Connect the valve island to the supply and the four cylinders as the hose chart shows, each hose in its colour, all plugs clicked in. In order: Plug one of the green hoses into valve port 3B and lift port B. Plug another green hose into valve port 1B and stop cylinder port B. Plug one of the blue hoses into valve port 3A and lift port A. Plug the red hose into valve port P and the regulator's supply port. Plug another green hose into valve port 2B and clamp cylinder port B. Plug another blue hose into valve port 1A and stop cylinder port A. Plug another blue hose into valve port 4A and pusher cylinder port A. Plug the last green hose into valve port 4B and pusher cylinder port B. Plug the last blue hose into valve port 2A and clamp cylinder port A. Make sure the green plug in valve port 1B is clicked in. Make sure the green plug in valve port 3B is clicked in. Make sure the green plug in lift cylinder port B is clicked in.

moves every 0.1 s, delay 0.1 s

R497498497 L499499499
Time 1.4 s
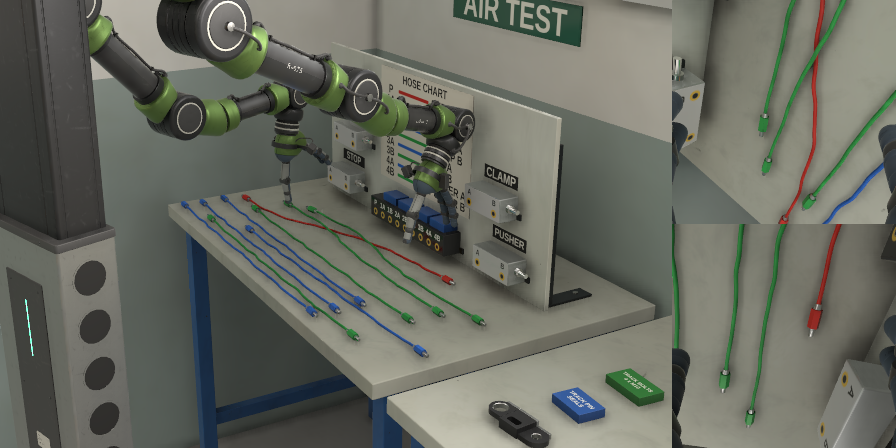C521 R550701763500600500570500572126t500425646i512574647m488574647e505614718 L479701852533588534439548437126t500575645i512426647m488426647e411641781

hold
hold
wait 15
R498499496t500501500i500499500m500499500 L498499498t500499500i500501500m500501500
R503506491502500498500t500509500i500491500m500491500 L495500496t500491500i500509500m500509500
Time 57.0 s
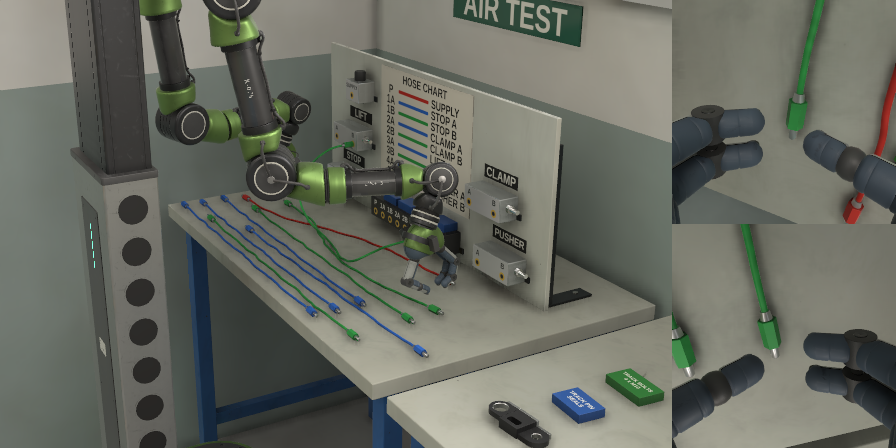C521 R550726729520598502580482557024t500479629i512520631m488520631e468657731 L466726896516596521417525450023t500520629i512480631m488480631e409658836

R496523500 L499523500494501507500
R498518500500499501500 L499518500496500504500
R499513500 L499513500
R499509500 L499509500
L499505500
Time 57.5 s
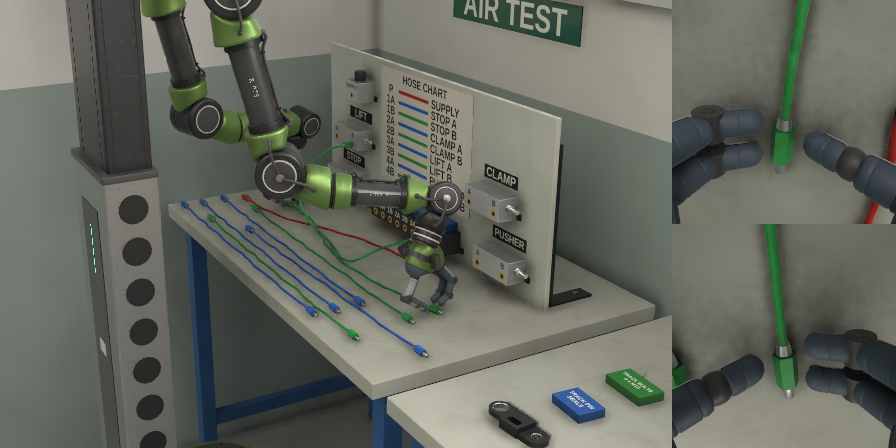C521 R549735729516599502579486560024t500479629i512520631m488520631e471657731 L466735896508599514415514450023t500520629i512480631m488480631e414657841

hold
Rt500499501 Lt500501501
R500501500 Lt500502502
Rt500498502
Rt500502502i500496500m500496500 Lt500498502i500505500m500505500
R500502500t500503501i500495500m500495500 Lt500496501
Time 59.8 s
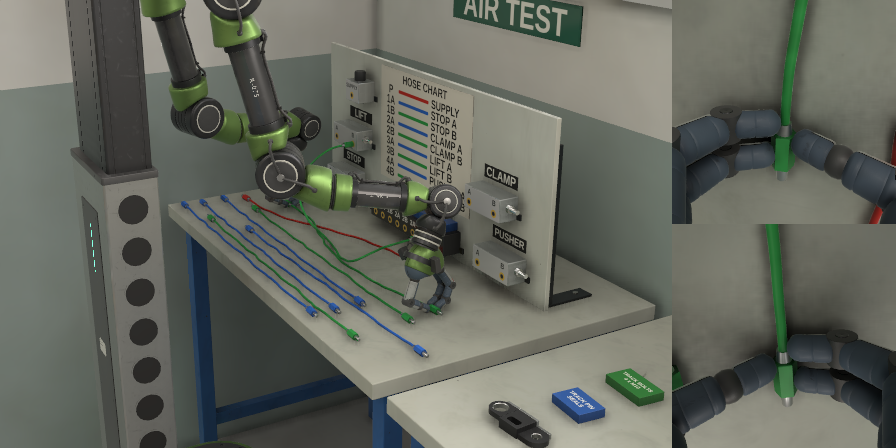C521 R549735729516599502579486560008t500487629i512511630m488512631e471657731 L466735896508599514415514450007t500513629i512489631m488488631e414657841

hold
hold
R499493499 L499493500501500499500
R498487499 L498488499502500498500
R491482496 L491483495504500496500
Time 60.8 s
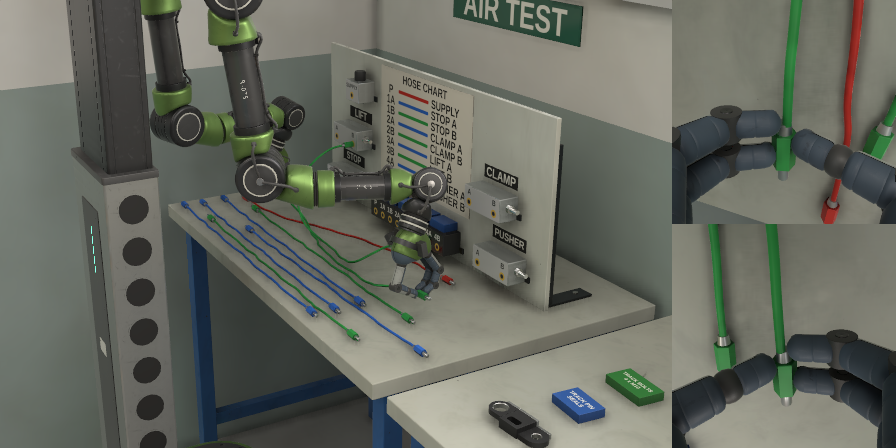C521 R539722726520598503578482560008t500487629i512511630m488512630e452659730 L456724890519596521415526454007t500513629i512489631m488489631e397659825

R457463504502485495500 L472476484497518494500
R461466511502482496500 L475478485496519495500
R465469518503481497500 L477479486495520495500t500496498i500502499m500505498
R468471522503480498500 L478480486494520495500
R470474526503479498500m500497499 L480480486494520494500t500495497i500503498m500506497
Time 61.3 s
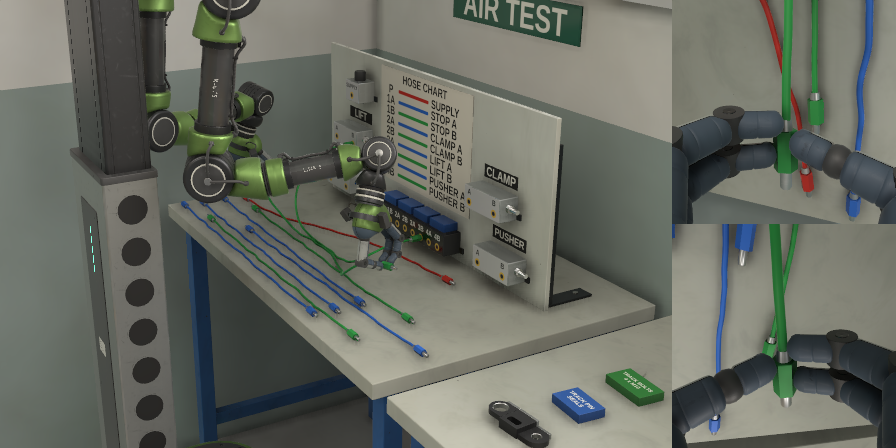C521 R520706731526596513558474578006t500488628i512510630m488512630e431657727 L444712882533594507408534480004t500511628i512492630m488489631e389658814

R471477529504479499500m500497499 L481480486494519494500
R473481533504479499500t500503498i500498499m500496498 L482480486494519493500t500495497m500507496
R474484535504479500500t500504498i500497499 L484480487494519493500i500502500m500508496
R476487537505479500500 L486480487494519492500i500502499m500508495
R478490537505479500500t500504498i500496498m500495497 L490479487495519491500t500494497i500502499m500509494
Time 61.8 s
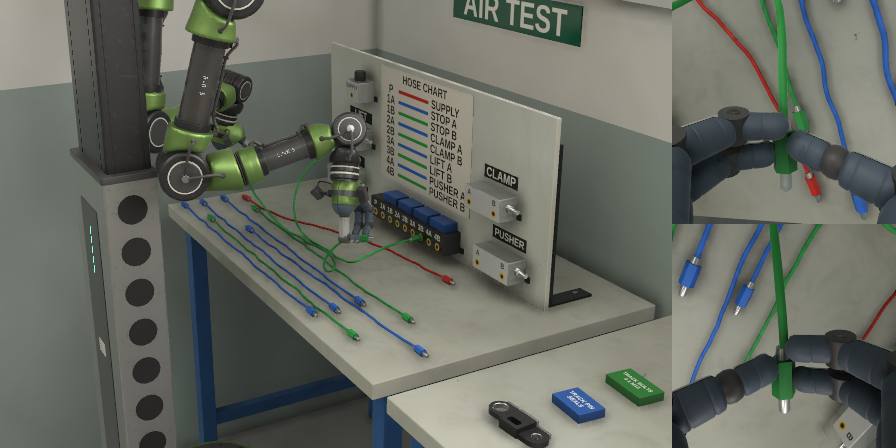C521 R509698744522595524533470589005t500488628i512509630m488512631e422654720 L437704877541590490409542501002t500510628i512494628m488489632e388656808

R480492538505479500500t500505498 L495478487496519490500
R482494539504478501500m500494497 L501479487497519490500t500493497i500502499m500510494
R486496541504478501500t500506497i500495497 L510482490497519490500
R490498542504479501500m500493496 L518487494497519490500t500493496i500502499m500512493
R493500544503479502500t500506497i500494497m500492496 L524493499496520490500
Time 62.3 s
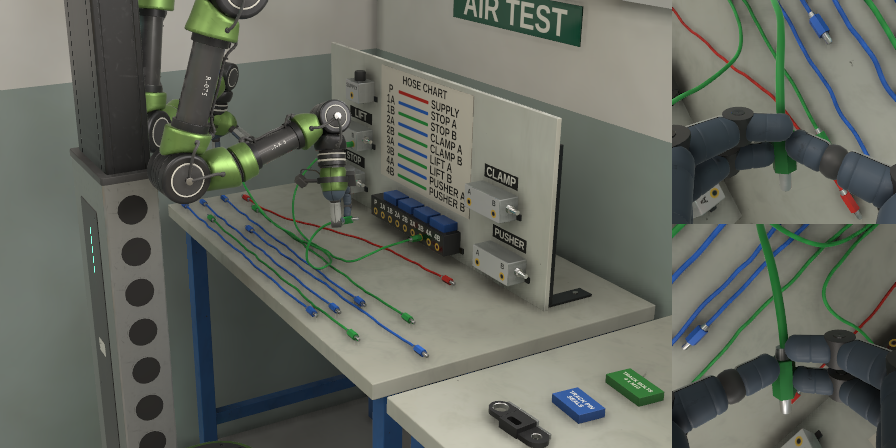C521 R501695763510593536501464593004t500489628i512509630m488512631e425654712 L439695871549582470421556525000t500510628i512497627m488488632e389656807

R496501546503479502500t500507497 L527497502495519490500t500492495i500503499m500514492
R500503548502479503500 L528500504495519490500
R502504549502479503500t500508496i500493496m500491495 L529502505495519489500
R504506550501480504500i500492496m500490494 L529505506496519489500t500490494i500502499m500515490
R505507551500481504500 L530506507497518489500
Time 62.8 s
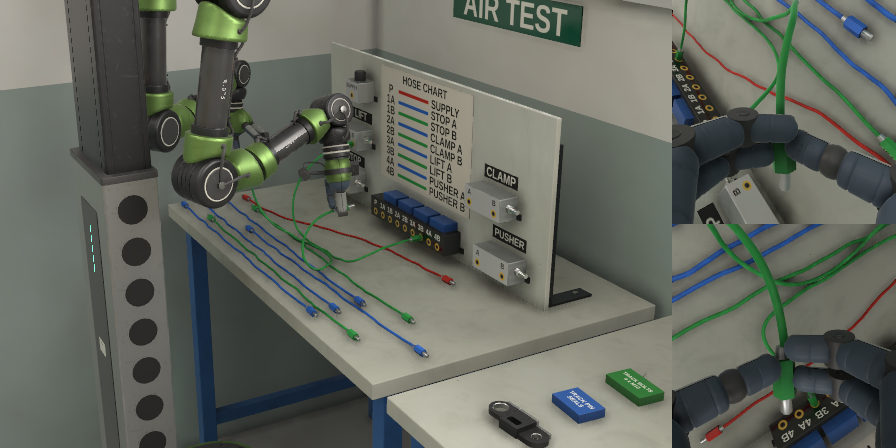C521 R500697784495592539474461588004t500490628i512509630m488512631e440658718 L451695872549571450441569541000t500509628i512499626m488488632e394659818

R508510553500481504500t500509495i500491495m500489493 L530508508497518489500
R510512554500482503500 L531509509497518489500t500489494i500503499m500517490
R512515556501485502500 L533512510496518490500
R514518556501490501500t500510494i500490494m500488492 L535514511497518490500t500488493i500503498m500518488
R516522556501494500500 L539518512498515492500i500504498m500519488
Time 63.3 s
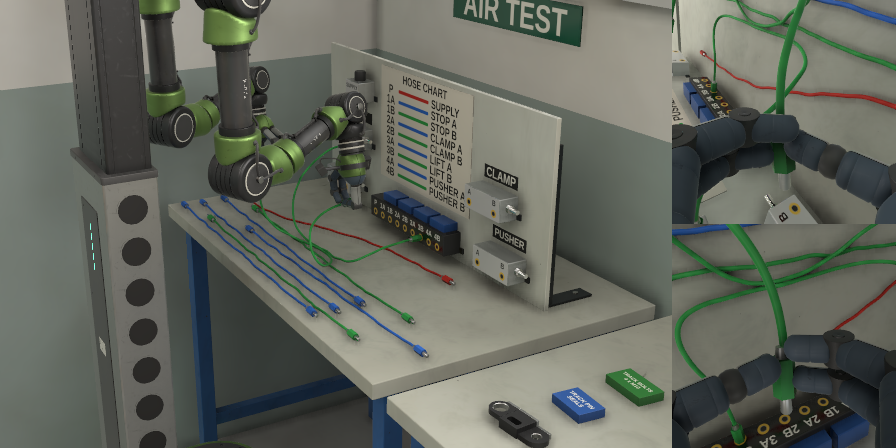C521 R504702806482592535455460580004t500490628i512509630m488512631e455659735 L464699876544562435463579549000t500509628i512500627m488488632e401659832

R519526554t500511493m500487491 L543522514498511493500t500487492i500504497m500520487
R522530551 L546528516499506496500
R525534547t500512493i500489493m500486491 L546532517
R525536539501501500500 L542534516t500486491i500505497m500521486
R523535530t500513492i500488493m500485490 L535532514
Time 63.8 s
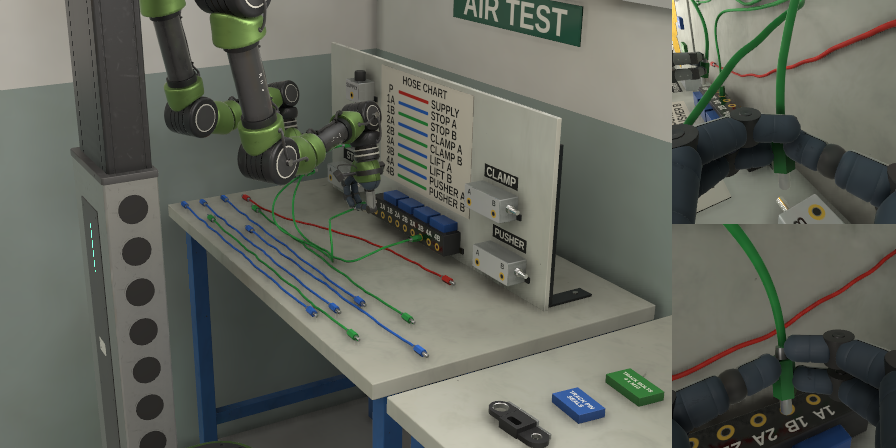C521 R513715829480592535452460578004t500490628i512509630m488511631e468654754 L483710882539557427476582551000t500508628i512500626m488488632e414655847

R519529520 L526526510t500485490i500506496m500522484
R515523512 L517520507
R510515505t500514491i500487492m500484489 L510513504
R506509502 L506508502
Rt500515490i500486491m500483488
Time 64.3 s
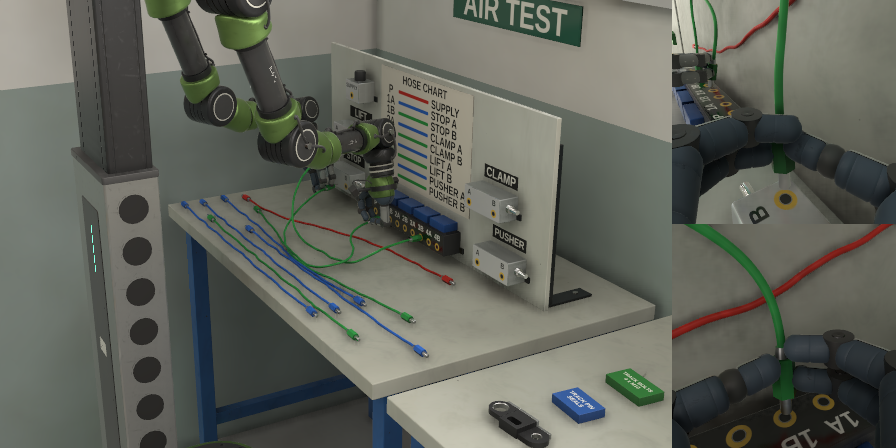C521 R520726837480591535453459578003t500489628i512509630m488511631e474650762 L492721887539557428476582551000t500508628i512501626m488488632e421652854

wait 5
R500499498 L499499498t500486491
hold
L500499498
hold
hold
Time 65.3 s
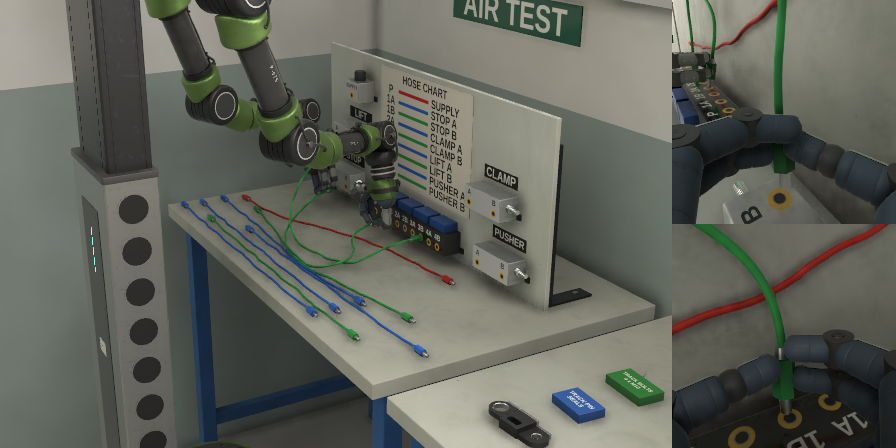C521 R521726837480591536453459578003t500489628i512509630m488511631e474650762 L493721887540557428475582552000t500508628i512501626m488488632e421652854

Lt500486492m500523483
L499499499500501500500
R501499500498498504500 L501499500500506501500
R502499501495496508500 L503499502500512501500
R504498502493494512500 L505499504500517501500
R504498501493494512500 L506499505500517501500
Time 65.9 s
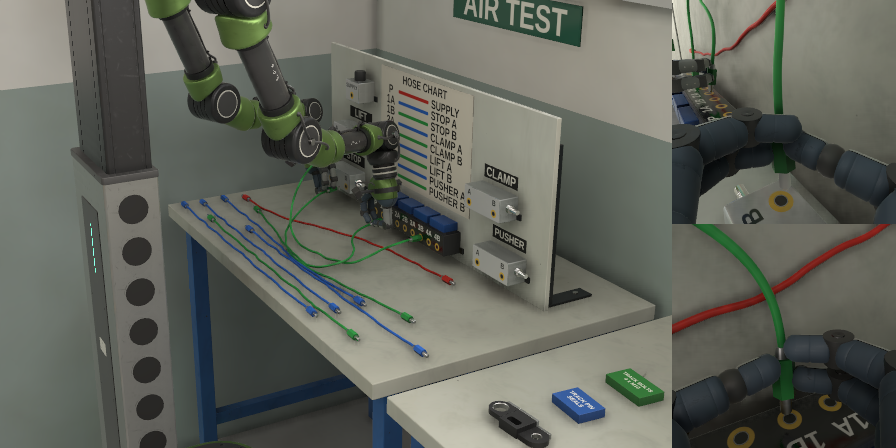C521 R521726837474591532453459578003t500489628i512509630m488511631e479647767 L494721887533557425479582553000t500508628i512501626m488488632e426649858

R504497501495495509500 L506499504500512501500
R503498501 L505498502
R503498501 L503498501
R503498500t500514491m500483487 L503498501
R504498500 L504498501
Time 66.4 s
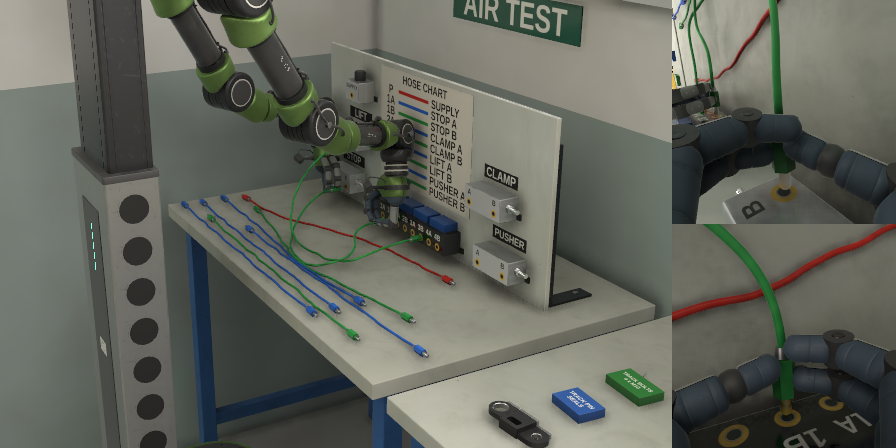C521 R523726838464590525453459578003t500489628i512509630m488511631e484642773 L496721889522557421486582555000t500508628i512501627m488488632e431646863

R505499501 L506498502
R505499502 L506498503
R504500502 L506498503m500523482
R503499501
hold
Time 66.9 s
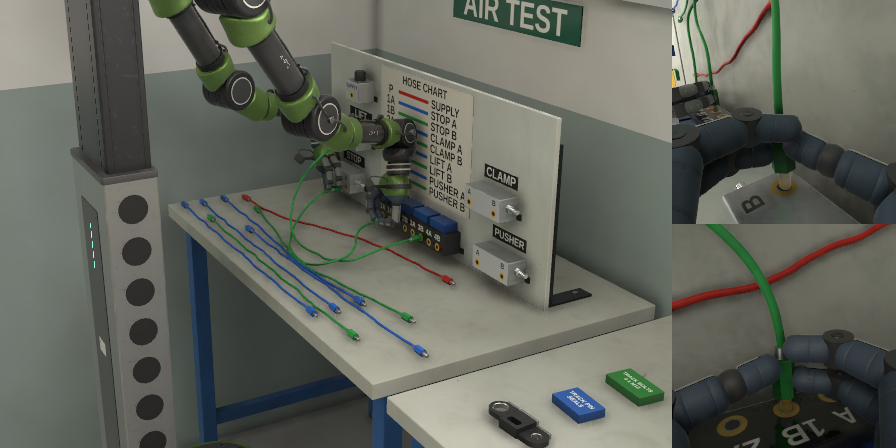C521 R524726839464590525453459578003t500489628i512508630m488511631e486640775 L497722889524557422485582555000t500508628i512501627m488488632e431645863

L504497502500504501500
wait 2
Lt500490494i500504497m500518488
Lt500497498i500501499m500507496
Lt500501500i500499500m500499500
Lt500502500i500498500m500498500
Ri500487492m500482486 Lt500503500i500496500m500496500
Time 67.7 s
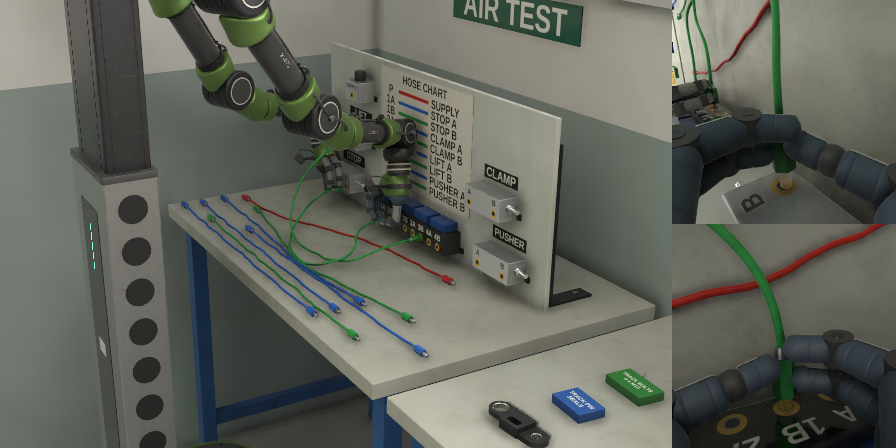C521 R524726839464590525453459578003t500489628i512508630m488511631e486640775 L497722889525557422484582555000t500509629i512500627m488487633e431645863

Lt500504500i500496500m500495500
Lt500510500i500484502m500491499
Lt500509501i500484503m500495499
Li500486503
Lm500500499
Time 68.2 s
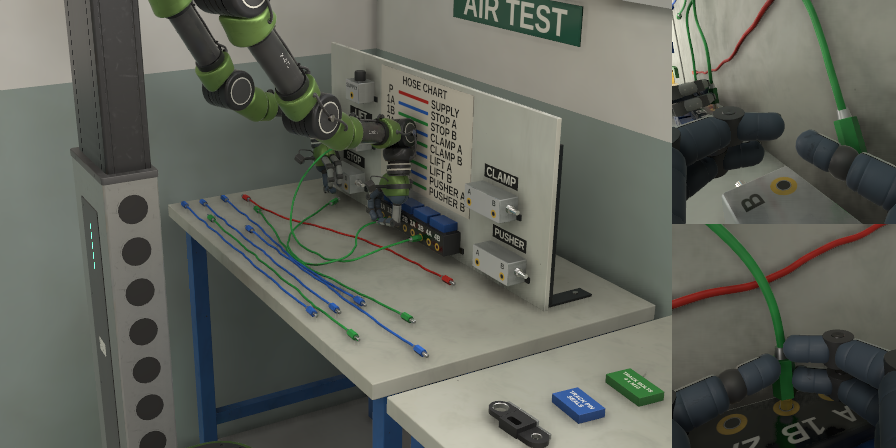C521 R524726839464590525453459578003t500489628i512508630m488511631e486640775 L497722889525557422484582555019t500519629i512486629m488479632e431645863

hold
Lt500501500i500498501
hold
L503496504
L502495505
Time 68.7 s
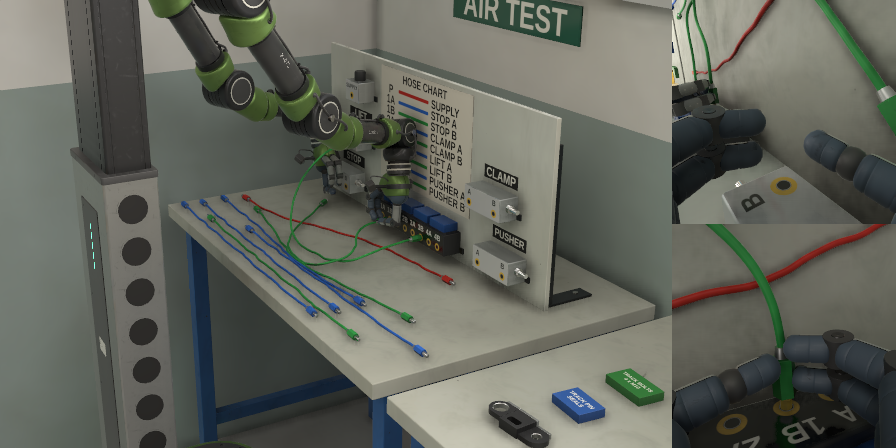C521 R524726839464590525453459578003t500489628i512508630m488511631e486640775 L497721889525557422484582555024t500521629i512480631m488480631e431645863

L502494506
L502494507
L502494507
L502494507
Rt500514492m500482485
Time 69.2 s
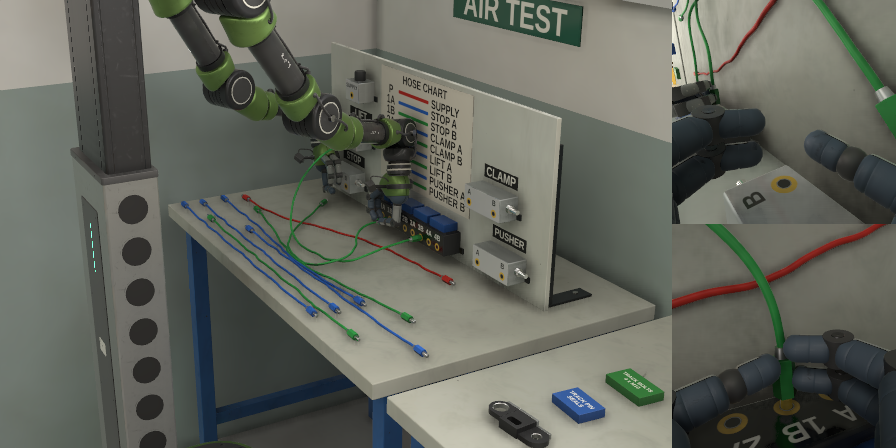C521 R525726839464590525453459578003t500489628i512508630m488511631e486640775 L496721890524557421484582555024t500521629i512480631m488480631e431645864

hold
hold
R502499499501502498500
R502499499502504497500
R504499500
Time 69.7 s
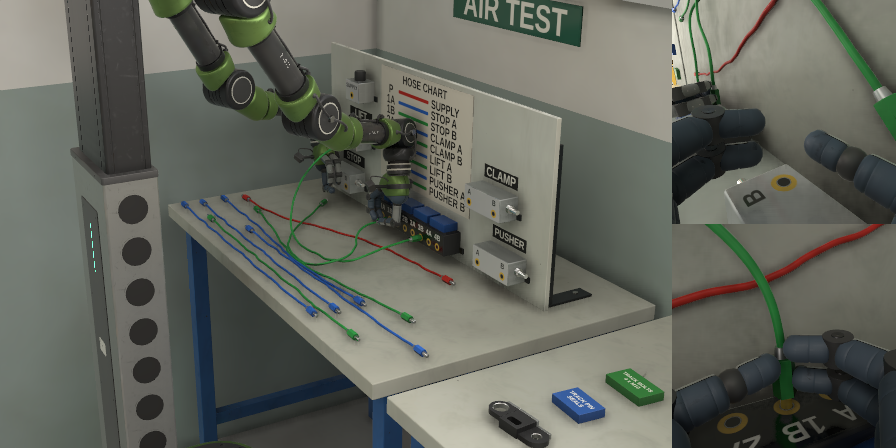C521 R525726839465590526453459579003t500489628i512508630m488511631e485641774 L496721890524557421484582555024t500521629i512480631m488480631e431645864

R505499501
R504500501
R503500500
hold
hold
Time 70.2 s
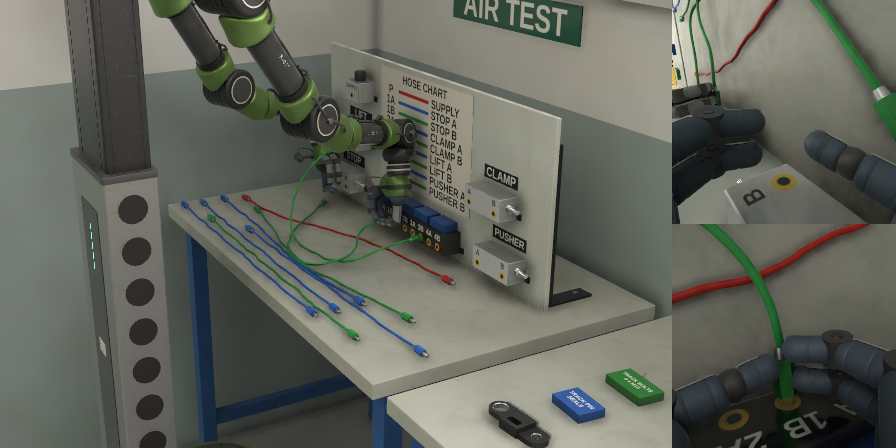C521 R525726839467590527454459579003t500489628i512508629m488511631e485641774 L496721890524557422484582555024t500521629i512480631m488480631e431645864

Rt500511494i500491495m500486490
Rt500504498i500497498m500495496
Rt500499500i500501500m500501500
Rt500498500i500502500m500502500
Rt500496500i500504500m500503500
Rt500495500i500505500m500504500
Rt500492500i500510500m500507499
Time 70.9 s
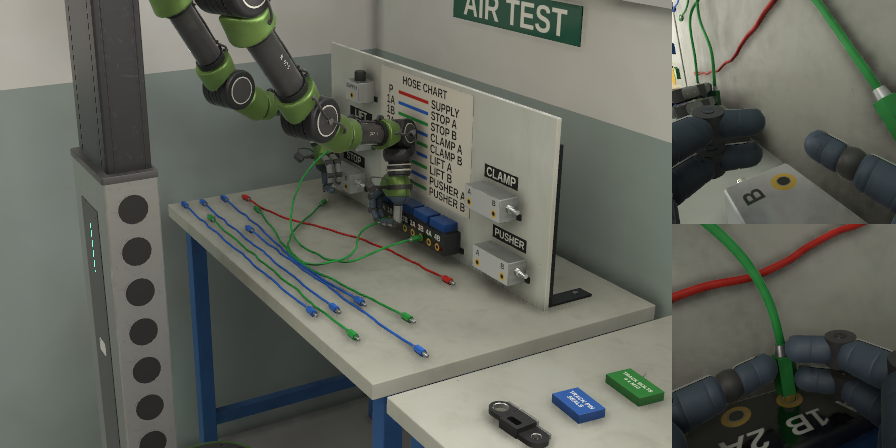C521 R526726839467590528454459579010t500486629i512511629m488515632e485641773 L496721890524557422484582555024t500521629i512480631m488480631e431645864

Rt500494501i500508501
Ri500507501m500504499
Rt500498501
hold
Rt500499500
hold
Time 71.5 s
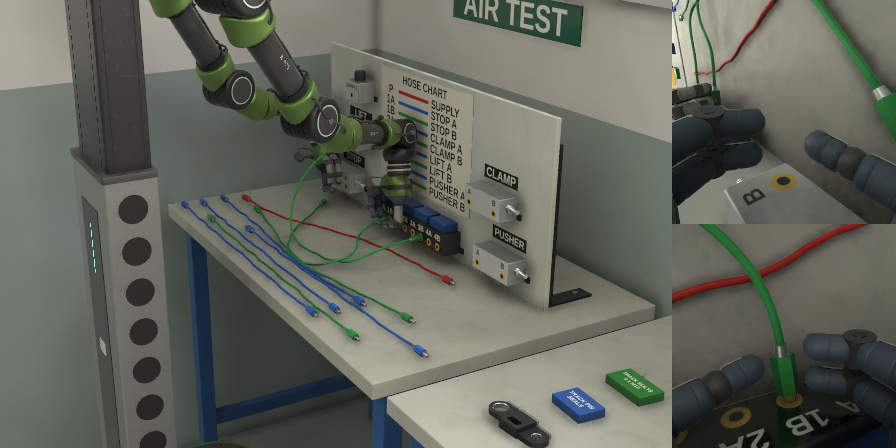C521 R526726839467590528454459579024t500479630i512520630m488520631e485641773 L496721890524557422484582555024t500521629i512480631m488480631e431645864

R500498499
R500496498
R501494497
R501494497
hold
hold
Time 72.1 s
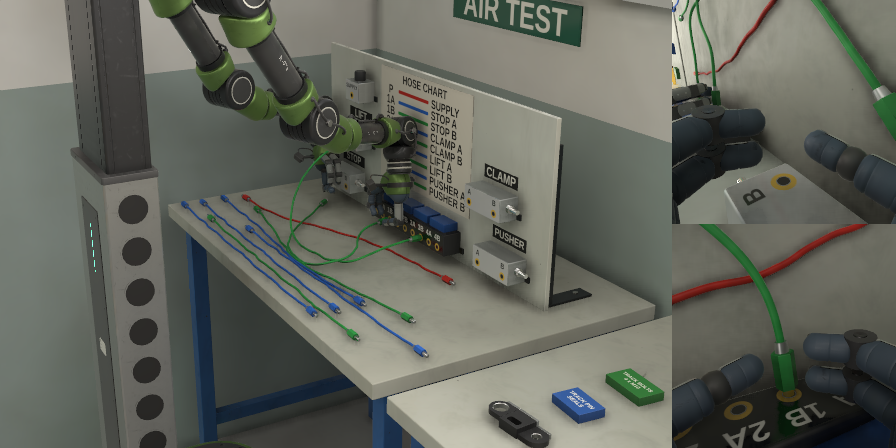C521 R526724838467590527454459579024t500479630i512520630m488520631e485642772 L496721890524557422484582555024t500521629i512480631m488480631e431645864

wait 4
R500500500
hold
hold
R500503501503500494500
R499506501507500488500
R497508500509500486500
R498506500508500487500
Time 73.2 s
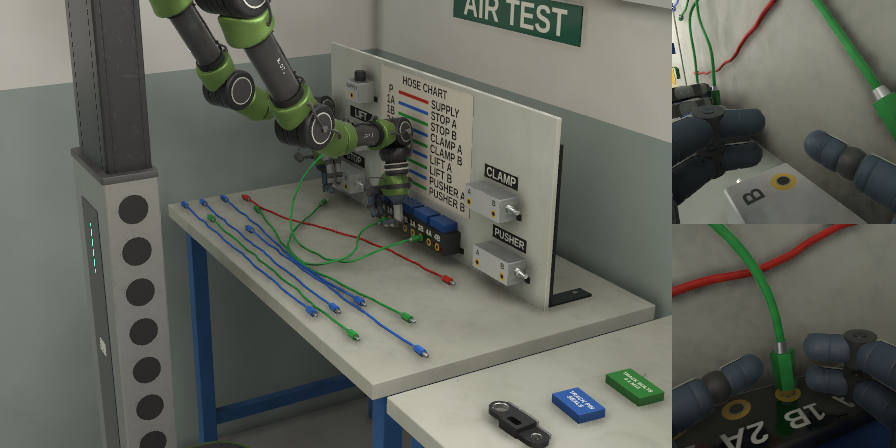C521 R526726839476591533450459577024t500479630i512520630m488520631e480646768 L496721890525557422484582555024t500521629i512480631m488480631e431645864

R499504500505500491500
hold
hold
hold
hold
Rt500505500i500496500m500495500
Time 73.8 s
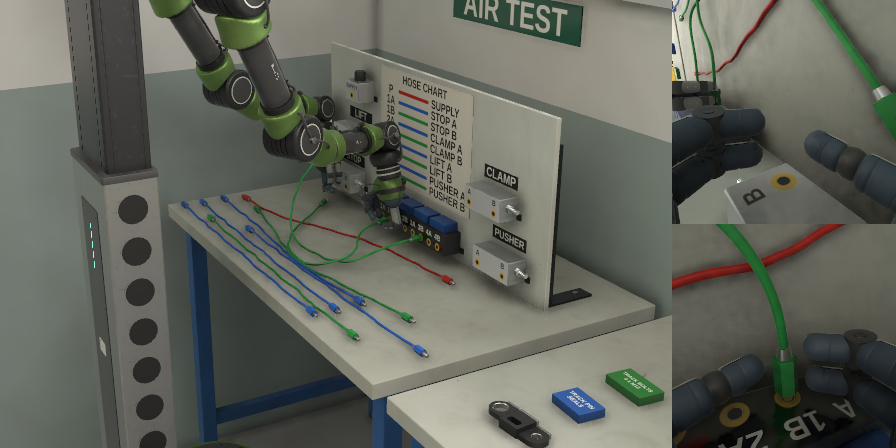C521 R526727839483591537447460575024t500479630i512520630m488520631e476649764 L496721890524557422484582555024t500521629i512480631m488480631e431645864

hold
Rt500505500i500495500m500495500
Rt500505500i500495500m500495500
Rt500505500i500496500m500495500
Rt500505500i500495500m500495500
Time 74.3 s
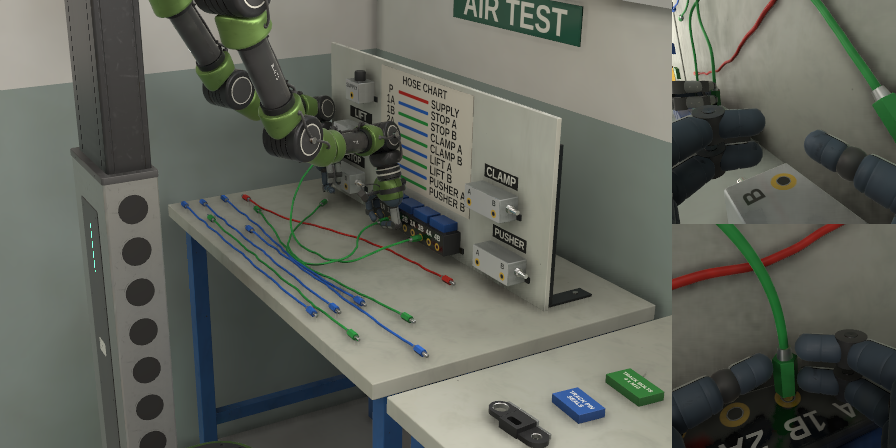C521 R526727839483591537447460575011t500486630i512514630m488514631e476649764 L496721890524557422484582555024t500521629i512480631m488480631e431645864

Rt500499500i500495501m500499500
Rt500499499m500500499
Rt500499499i500495500
Rt500506497i500498498m500496498
hold
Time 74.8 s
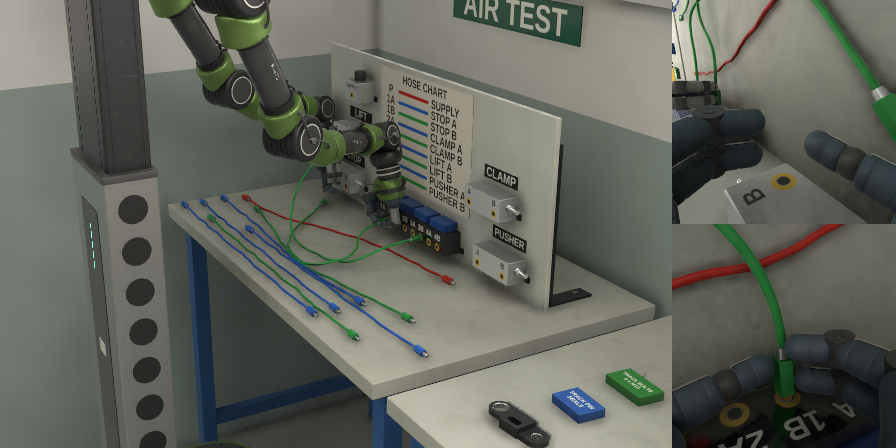C521 R526727839483591537447460575007t500487629i512509631m488513630e476649764 L496721890524557422484582555024t500521629i512480631m488480631e431645864

hold
Ri500498498
Rt500505498m500495498
Ri500497498
Ri500496498
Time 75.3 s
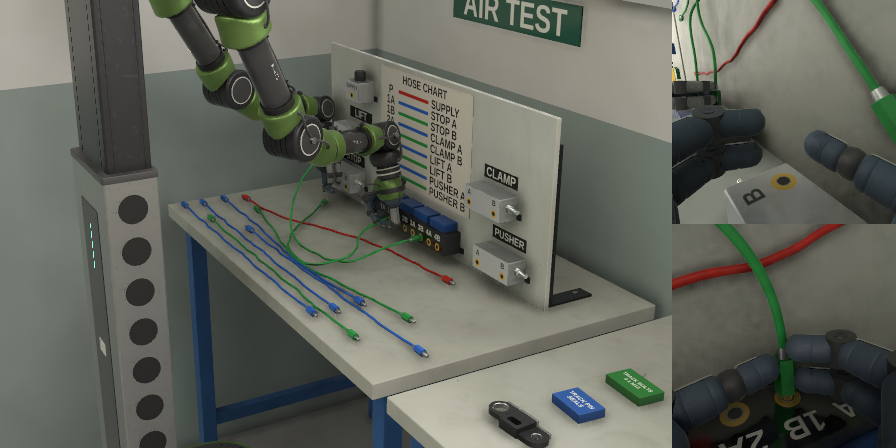C521 R526727839483591537447460575006t500489629i512510630m488513631e476649764 L496721890524557422484582555024t500521629i512480631m488480631e431645864

Rt500505497m500494497
Rt500506497m500493497
Rt500506496i500495497
Rt500507496i500494497m500492496
hold
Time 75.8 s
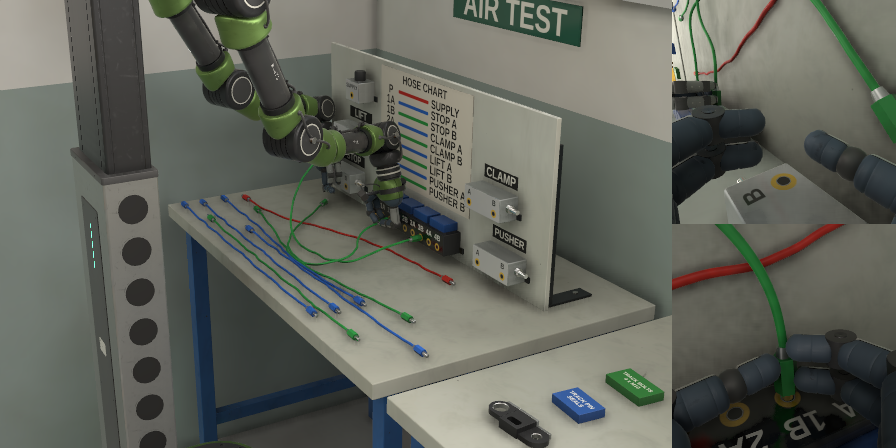C521 R526727839483591537447460575005t500490628i512510630m488513631e476649764 L496721890524557422484582555024t500521629i512480631m488480631e431645864

Rt500507496i500493496
Rm500491495
Rt500508496
Ri500492496m500490495
R500500500500501501500t500508495i500492495
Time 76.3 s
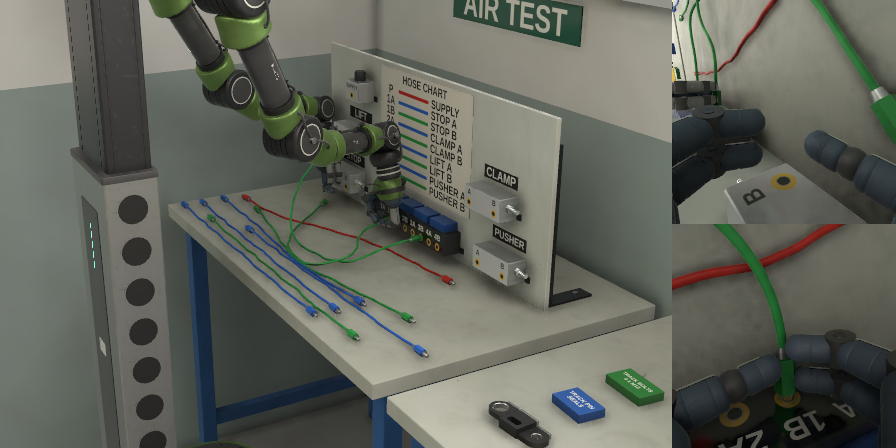C521 R526727839483591537447460575004t500490628i512510631m488513631e476649764 L496721890524557422484582555024t500521629i512480631m488480631e431645864

R502498500498503504500t500509495i500491495m500489494
R504496501497505507500i500491494
R506496502497504506500t500510494m500488493
R510497504i500489493
R513498506
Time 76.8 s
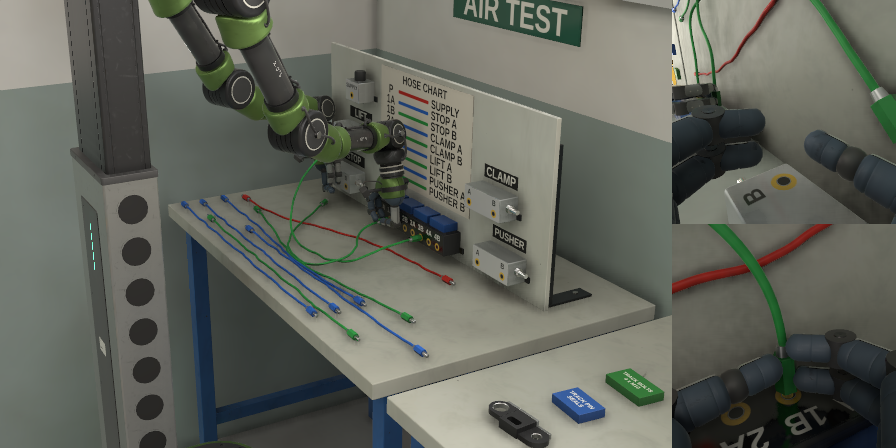C521 R526726840479591535453459578004t500490628i512510631m488513631e480646768 L496721890524557421485582555024t500521629i512480631m488480631e432645864

R516497507t500511493m500487492
R515498507i500488492m500486492
R514498506t500512492m500487493
hold
R509499503t500513491m500486492
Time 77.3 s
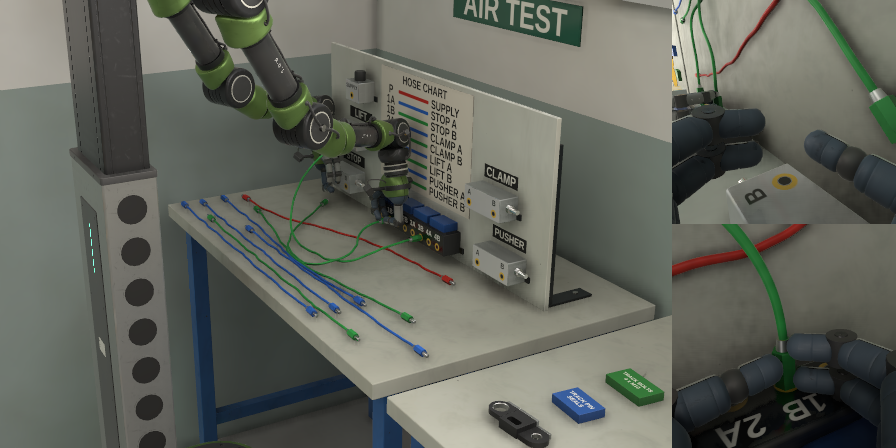C521 R528726841478591534453460578004t500491627i512511631m488513631e482644770 L496720890524557421485582555024t500521629i512480631m488480631e432644865

R504499500
R499499497t500514490i500486491m500485492
R496500496
R495501496t500515489i500486490m500485491
hold
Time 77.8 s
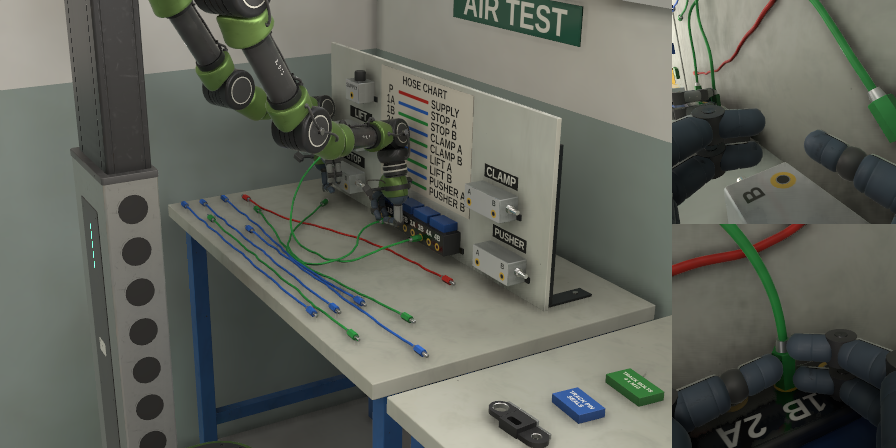C521 R528726841479591535453459578004t500491627i512510631m488512631e481646768 L496721891525558422484582555024t500521629i512480631m488480631e431645863

hold
hold
hold
hold
hold
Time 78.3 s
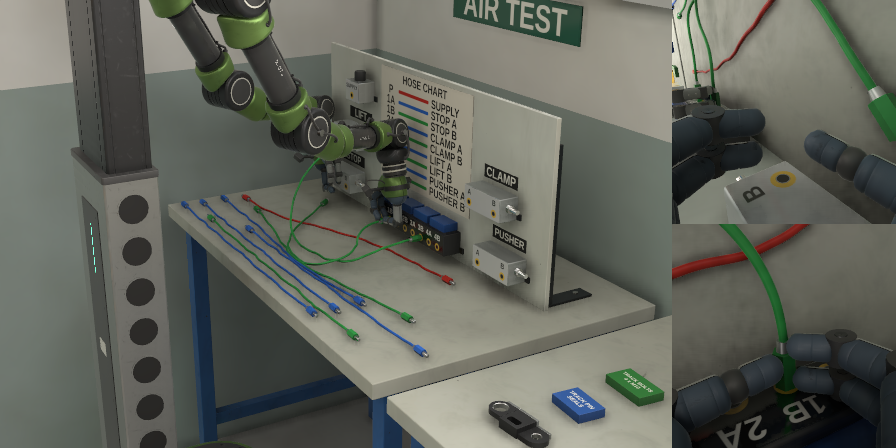C521 R528726840479591535453459578004t500491627i512510631m488512631e480646768 L496721891525557422484582555024t500521629i512480631m488480631e431645863

Ri500486491
Rt500507495i500493496m500492496
Rt500499500i500500501m500499500
R498501497t500498500i500502500m500502500
Rt500497500i500503500m500503500
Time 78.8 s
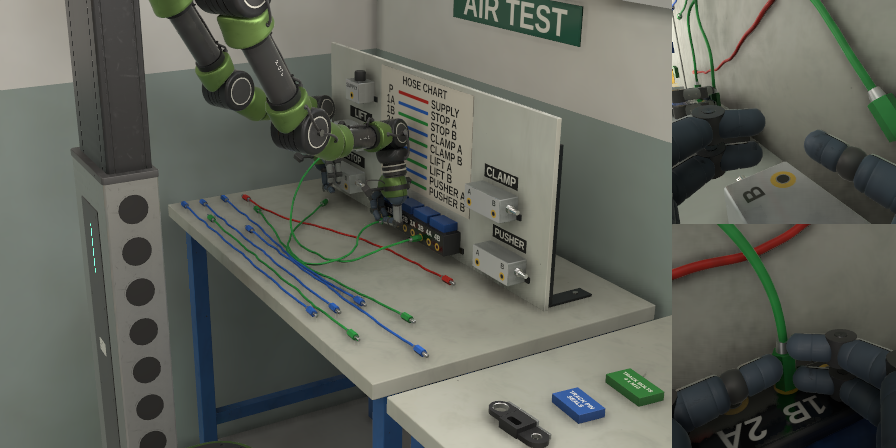C521 R527726840479591535453459578006t500490627i512511632m488513631e480646768 L496721891525557422484582555024t500521629i512480631m488480631e431645863

Rt500496501i500505500m500504500
Rt500492501i500509500m500508500
Rt500492501i500508499m500507499
Rt500494501i500505499m500504499
Rt500496501m500500499
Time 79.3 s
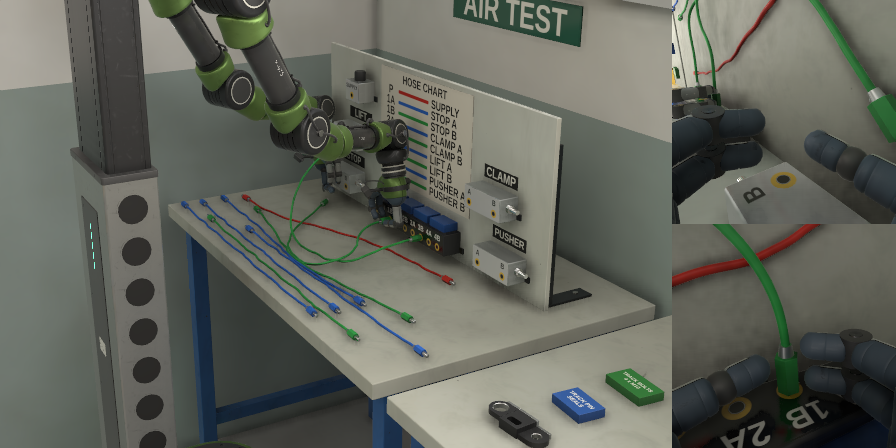C521 R527726840479591535453459578022t500481628i512519631m488521631e480646768 L496721891525557422484582555024t500521629i512480631m488480631e431645864

Rm500499500
hold
R499499499
R498498498 L503496503501504500500
R497495496 L503495503502503500500
R494490490 L502494503504502500500
R488483483 L501492503505500500500
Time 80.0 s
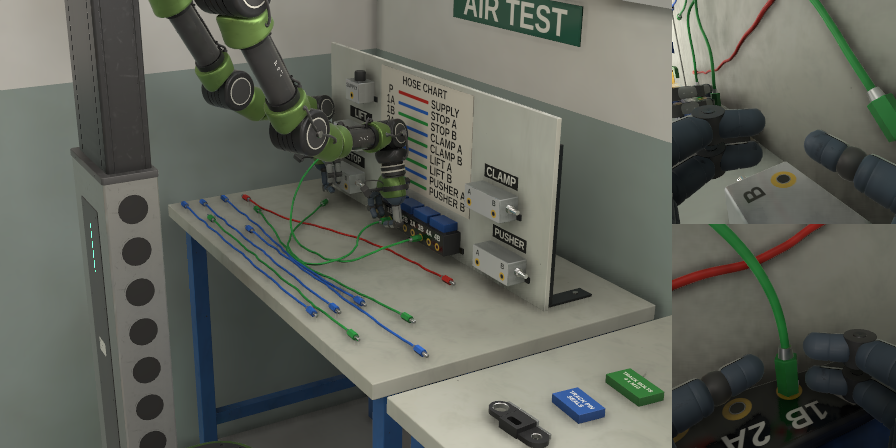C521 R527725839479591535453459578024t500479629i512520631m488520631e479647766 L496721891525558422484582556024t500521629i512480631m488480631e430646863

R478481472500502500500 L500491503507499500500
R469481463500505500500 L499492501508498500500
R465485457499510500500 L498494499508498500500
R466488456499515499500 L497495498507497499500
R469491457498519499500 L497495498507496499500
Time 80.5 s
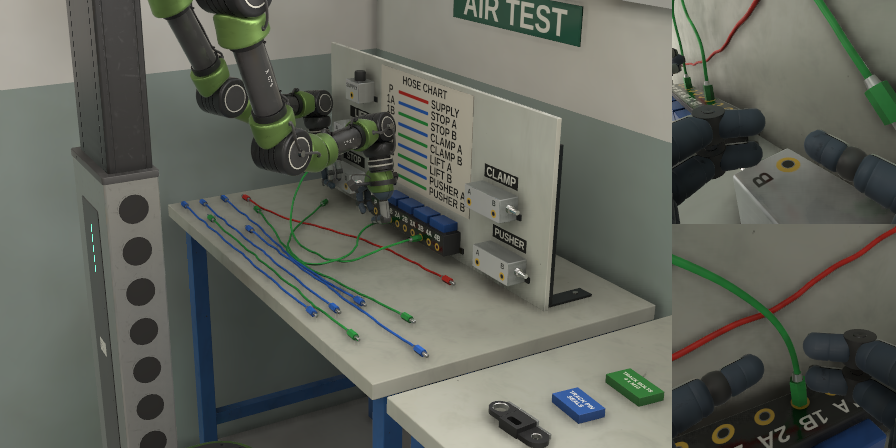C521 R516718826482592536459460582024t500479629i512520631m488520631e466656749 L496718892529565430482576563024t500521629i512480631m488480631e426650857

R472493460498520499500 L497496498507495499500
R475495461498521499500 L497496499507495499500
R478495462499521499500 L497497499507495499500
R480496462499522499500 L497496499507495498500
R482496463499522499500 L497497498507495498500
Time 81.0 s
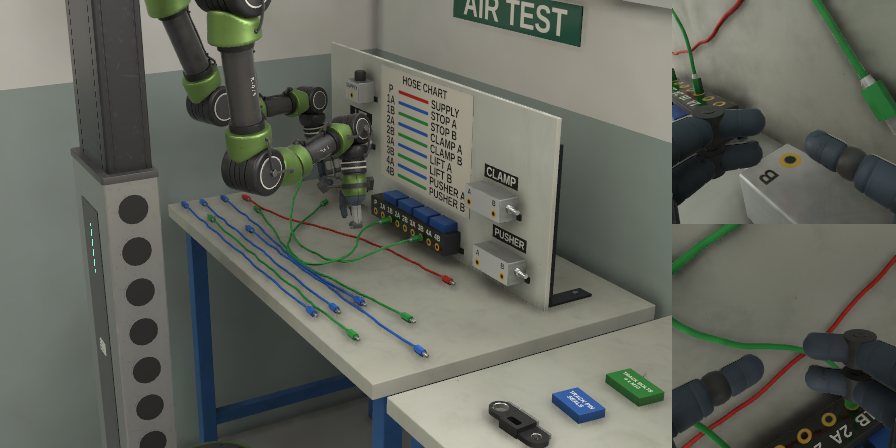C521 R506715809496593537485462592024t500479629i512520631m488520631e453659733 L495717892535572439479569569024t500521629i512480631m488480631e421653850

R485496463499522499500 L497497498507495498500
R487496463500522498500 L497496499507495499500
R489497464501522497500 L497497499507495499500
R491497463501522497500 L497496499507495499500
R493497463501522498500 L497497499507495499500
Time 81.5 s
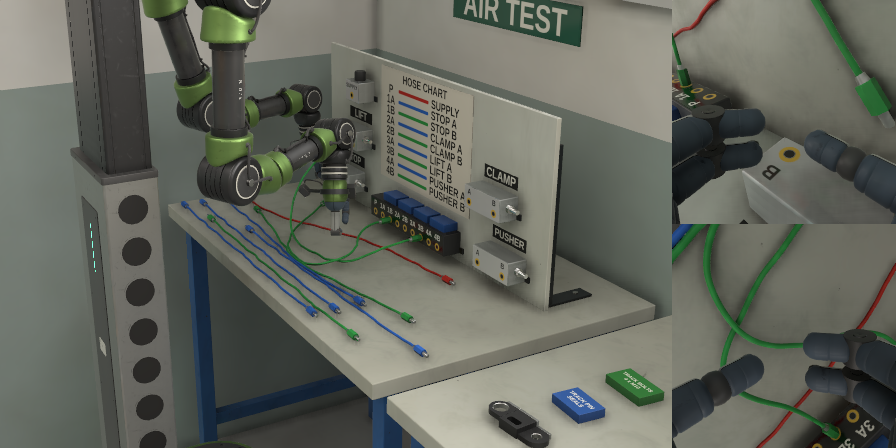C521 R500714793511593536515462591024t500479629i512520631m488520631e443658719 L494716892540577450475562574024t500521629i512480631m488480631e416656845

R495497463501522498500 L497496499507495499500
R497497463500522498500 L497497499507495498500
R500497463500522498500 L497497499507495498500
R502497463499522498500 L497497499507495499500
R504497463499522498500 L497497499507495499500
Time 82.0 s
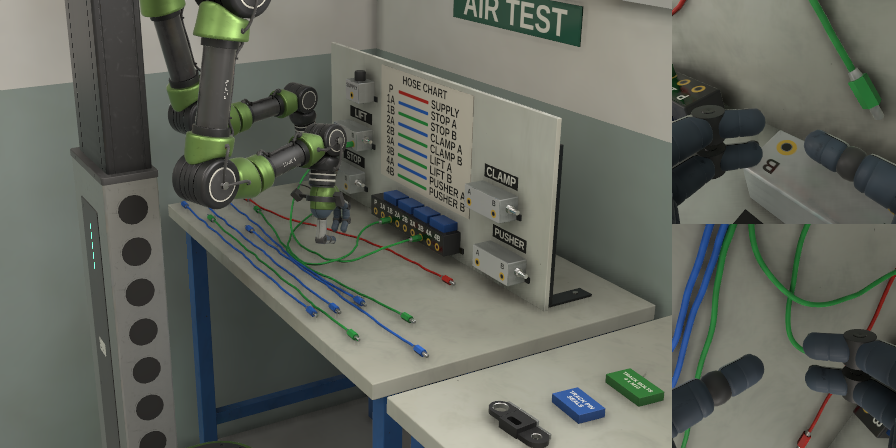C521 R499713776527592530546461580024t500479629i512520631m488520631e433655711 L493715892545581463469554579024t500521629i512480631m488480631e411657839

R506498462499522499500 L497497499507495499500
R509498461499522499500 L497497499507495498500
R511499460498522499500 L497497499507495498500
R512499459498522499500 L497497500507495498500
R514501457497521499500 L496497499507495499500
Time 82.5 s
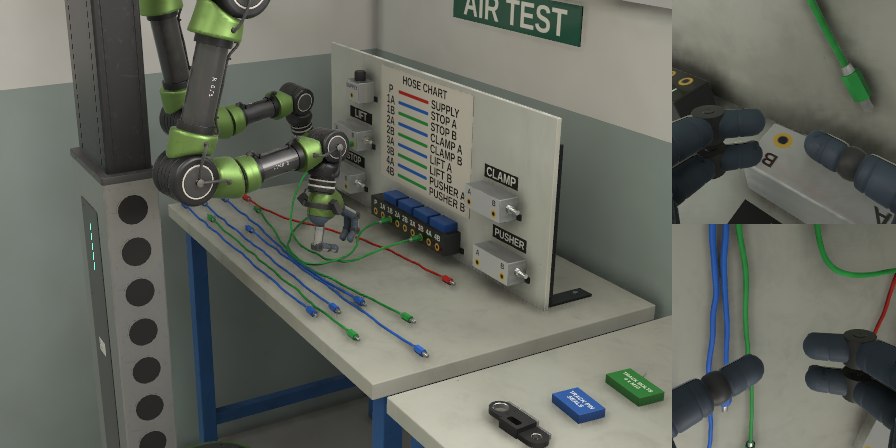C521 R503712760535592519567461563024t500479629i512520631m488520631e424653712 L493714893549583474465547581024t500521629i512480631m488480631e407658834

R517503455497520500500 L496496499507495499500
R517506458497516501500 L496496499507495499500
R516509464497511502500 L497496500506495499500
R511510475497506503500 L497497500505496499500
R507510485 L498497499504497499500
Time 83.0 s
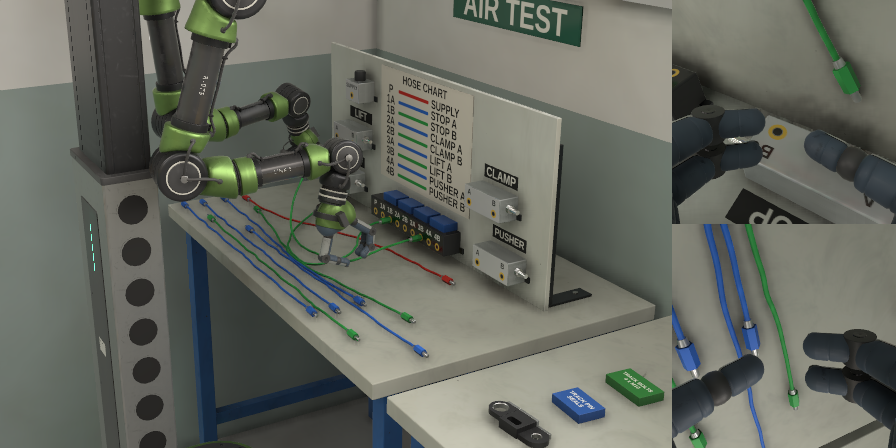C521 R510714743537593507581464546024t500479629i512520631m488520631e423654721 L491712893552584486459539583024t500521629i512480631m488480631e403659831

R503506493499501502500 L498499499
hold
hold
R499500500
hold
R499500500
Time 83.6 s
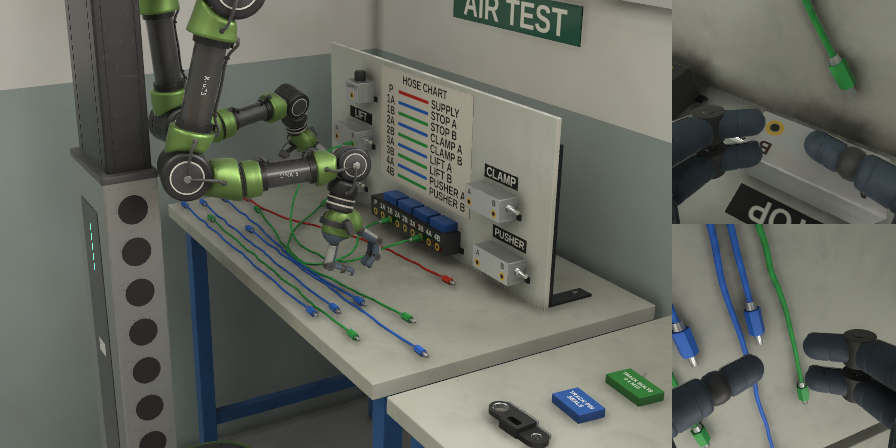C521 R512717740535594505582467546024t500479629i512520631m488520631e424655722 L491712893553584489458537583024t500521629i512480631m488480631e402659830

L500503497
L501510495500499500500
L503520493500498500500
L504527494500497499500
L506528496
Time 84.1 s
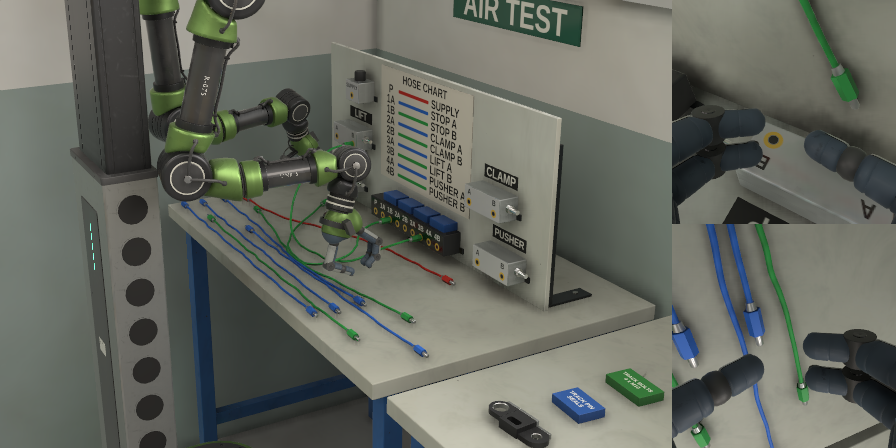C521 R512717740535594505582467546024t500479629i512520631m488520631e424655722 L492719891553584490456537582024t500521629i512480631m488480631e402659830

L506525499
L506523501500499500500
L505523502
L503522501
L501519500
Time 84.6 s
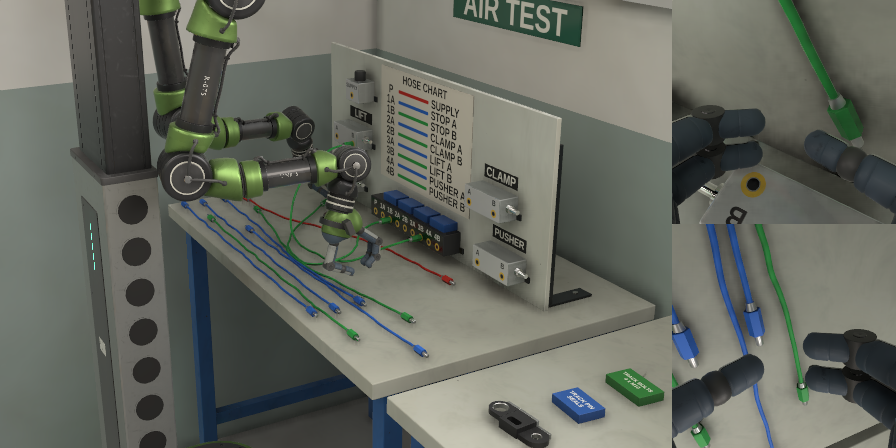C521 R512717740535594505582467546024t500479629i512520631m488520631e424655722 L495729892553584491455537581024t500521629i512480631m488480631e405659832

L499513499
L499508499
L495506497
L492506494t500502502
L485505491
